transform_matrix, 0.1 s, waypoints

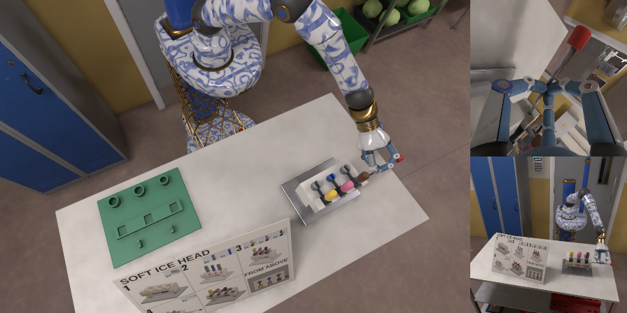R 753 198 119, 80 -5 -60, 59 -6 80, 1, tips 0 -12 132, 6 3 132, -6 3 132. Base. Camera 747 -327 886, -34 20 -92, 54 84 -2
matrix: 0.073 0.595 0.800 0.753 0.997 -0.058 -0.047 0.198 0.019 0.802 -0.598 0.119; gripper: 0.001; thumb: 0.000 -0.012 0.132; index: 0.006 0.003 0.132; middle: -0.006 0.003 0.132
base: 0.000 0.000 0.000

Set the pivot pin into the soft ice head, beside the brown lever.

matrix: 0.074 0.596 0.800 0.752 0.997 -0.059 -0.048 0.179 0.018 0.801 -0.598 0.119; gripper: 0.000; thumb: 0.000 -0.005 0.127; index: -0.004 -0.003 0.124; middle: 0.004 -0.003 0.124
base: 0.000 0.001 0.000
